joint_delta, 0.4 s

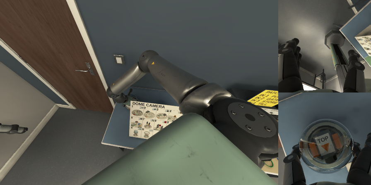R joints 87 11 -132 84 -70 -20 -43, 554 -217 47, 25 -44 -86, -85 -53 2, 118, tips 0 -65 147, 23 103 128, 0 70 146, -23 102 130. L joints 162 53 -133 128 -84 42 -118, 381 302 466, 0 0 -100, 0 -100 0, 126, tips 0 76 145, 23 -74 147, 0 -74 147, -23 -74 147. Torso joints 859. Base. Camera 120 -38 757, 53 -32 -78, -52 -86 0

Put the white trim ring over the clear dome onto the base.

R489496496487508497496485t500516503i500500500m500478504r500501499 B500500500
